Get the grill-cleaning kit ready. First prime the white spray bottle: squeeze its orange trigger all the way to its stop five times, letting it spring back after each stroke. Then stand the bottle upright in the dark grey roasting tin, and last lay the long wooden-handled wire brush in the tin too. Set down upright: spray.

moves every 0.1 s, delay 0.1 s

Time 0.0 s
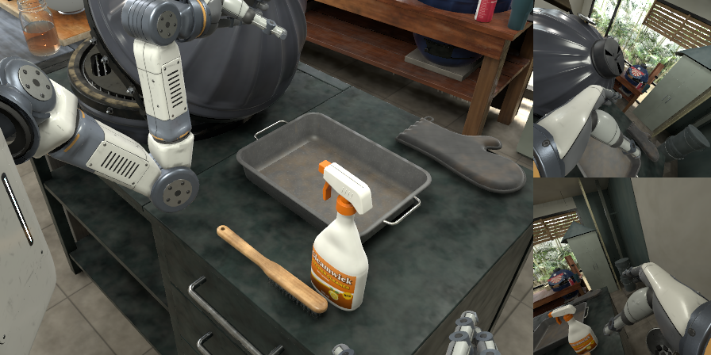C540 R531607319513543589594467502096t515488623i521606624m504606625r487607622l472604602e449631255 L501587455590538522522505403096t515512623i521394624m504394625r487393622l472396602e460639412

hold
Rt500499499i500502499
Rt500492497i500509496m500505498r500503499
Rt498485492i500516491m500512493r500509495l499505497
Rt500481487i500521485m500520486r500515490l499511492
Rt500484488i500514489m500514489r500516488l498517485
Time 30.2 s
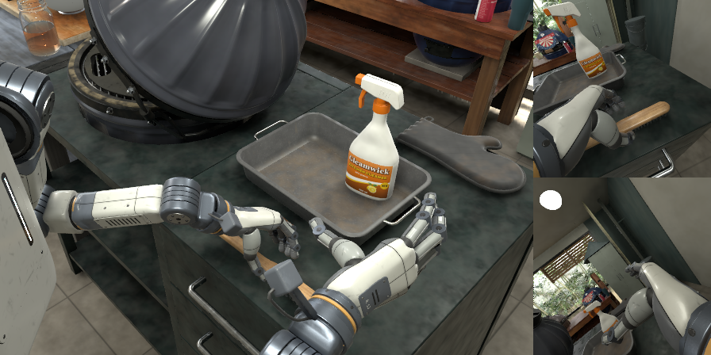C540 R531614369504508600596472498096t515477618i521617618m504617619r487617615l472614595e463633273 L505680405534591478426512434052t515486624i521419626m504420625r487420622l473418610e402650407

L502514498t500494500i500504500m500502500l500505500
L502511499t500496500i500505500m500505500r500506500
L501506500i500506500r500506500l500503500
L500502500t500496500i500506500m500505500r500506500l500503500
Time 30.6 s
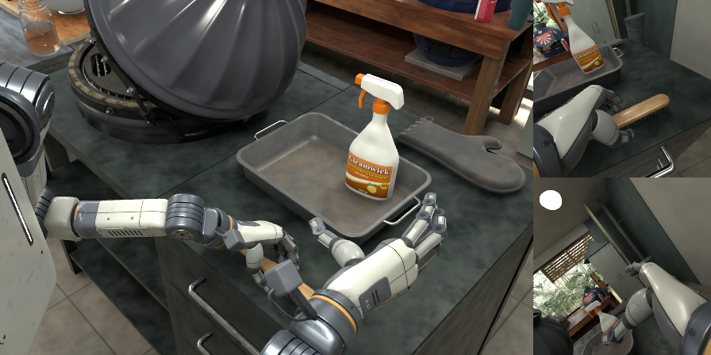C540 R531614369504508600596472498096t515477618i521617618m504617619r487617615l472614595e463633273 L506687404534591478426512434043t515481624i521423626m504422625r487425622l473423610e402651405

Li500506500m500505500r500506500l500503500
Lt500496500i500506500m500505500r500506500l500504500
Lt500496500i500507500m500505500r500506499l500504500
Lt500496500i500507500m500505500r500506499l500504500
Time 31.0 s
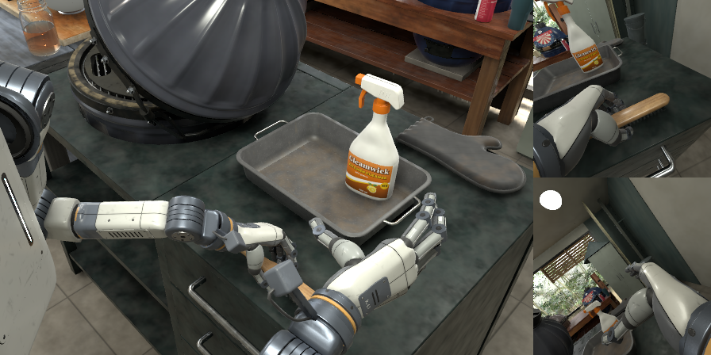C540 R531614369504507600596472498096t515477618i521617618m504617619r487617615l472614595e463633273 L506688404534591478426512434032t515477624i521431626m504429625r487433622l473427610e402651405

Lt500496500i500507499m500505500r500506500l500505500
Lt499500500i500501499m500505500l500505500
Lm500505500r500505500l500505500
Lm500505500r500501500l500506500
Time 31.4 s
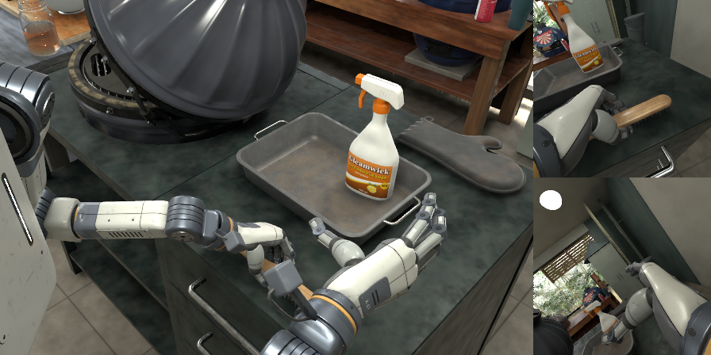C540 R531614369504508600596472498096t515477618i521617618m504617619r487617615l472614595e463633273 L506688404534591478426512434025t515475625i521435626m504435625r487440622l473433610e402651405

Lm500505500l500506500
Lm500505500l500506500
Lt500497500m500501500r501501500
Lt501491498i500502499l500500499
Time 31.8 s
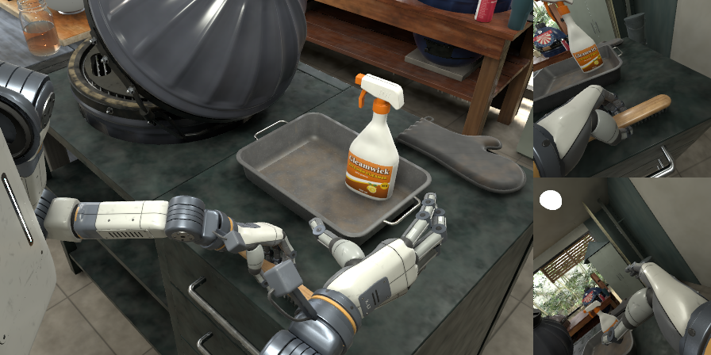C540 R531614369504508600596472498096t515477618i521617618m504617619r487617615l472614595e463633273 L506688404534591478426512434024t515477625i521435625m504440626r487441622l473440610e402651405

Lt501486497i500505499m500501499r500502499
Lt501485496i500507498m500503498r500503499
L500499500m500504498
L500490500i500508498m500505498l500501501
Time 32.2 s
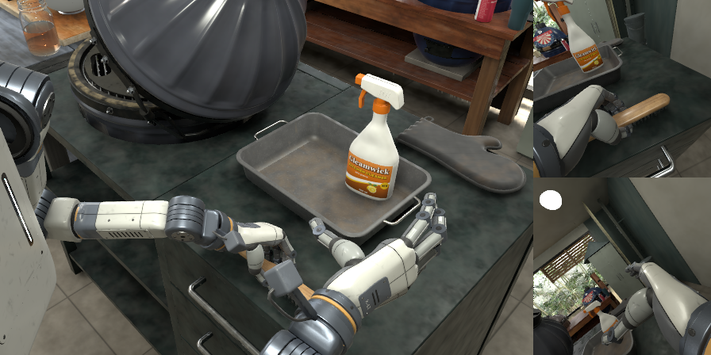C540 R531614369504508600596472498096t515477618i521617618m504617619r487617615l472614595e463633273 L506688404534591478426512434022t516474624i521435625m504440625r487442622l473441609e402651405

L501479501t500487497
L502469504
L504462508
L507458514
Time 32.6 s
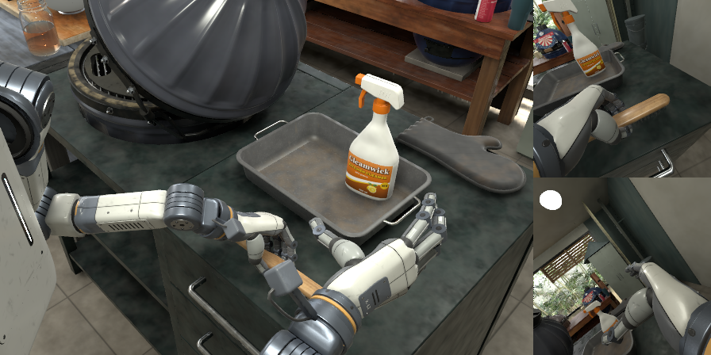C540 R531614369504507600596472498096t515477618i521617618m504617619r487617615l472614595e463633273 L506680405534591478426512434021t516474624i521435625m504440625r487442622l473441610e404651407

L509460520500501500500e521496525
L513468529e522493530
L516480537500501500500
L518491542500501500500
